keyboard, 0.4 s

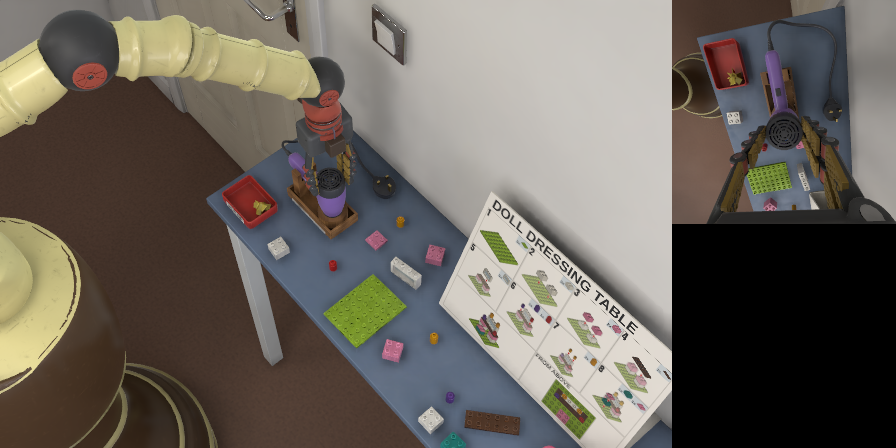R -86 1449 1013, 0 100 0, 86 0 51, 56. Base. Camera 2392, -4 85 53, 100 5 0

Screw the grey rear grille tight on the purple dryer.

> s1 e46 x9
